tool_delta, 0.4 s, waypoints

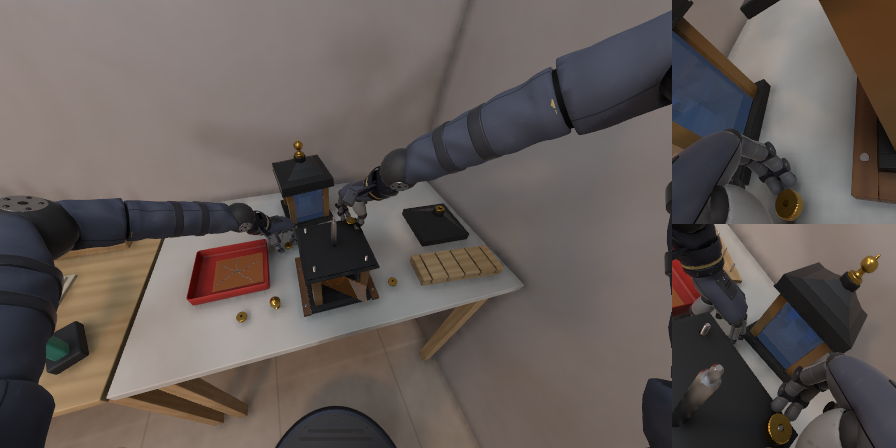R 40 411 428, 0 100 0, -60 0 80, 31, tips 15 24 124, 23 70 125, 6 70 125, -10 40 66, -21 39 60. L -158 575 482, 0 100 2, -63 1 -78, 35, tips 15 -22 124, 24 -71 126, 6 -72 125, -9 -40 66, -21 -39 59. Base. Head 0 45. Camera 590, 0 70 71, 100 0 0

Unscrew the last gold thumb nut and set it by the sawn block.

R499500501500500557499t500500500m500499500r500500500l500500500 L500499501500500500498t501499500i500500500m500499500r500500500l500500500 B500500500 E500500
